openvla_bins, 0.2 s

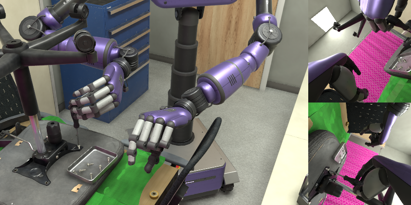R -290 26 1275, -86 43 -27, 46 42 -78, 26, tips 26 56 218, 37 107 219, 7 108 219, -21 102 213, -48 106 191. L -43 200 1134, -34 91 -24, 52 40 76, 45, tips 27 -33 218, 27 -132 220, 11 -76 130, -17 -70 116, -37 -68 104. Camera 1605, 2 -86 -52

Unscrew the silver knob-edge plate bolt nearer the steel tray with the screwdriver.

128 128 128 128 128 128 16 128 128 128 128 128 128 128 128 128 128 128 128 128 128 128 128 128 128 128 128 128 68 128 128 128 128 128 128 128 128 128 128 128 128 128 128 128
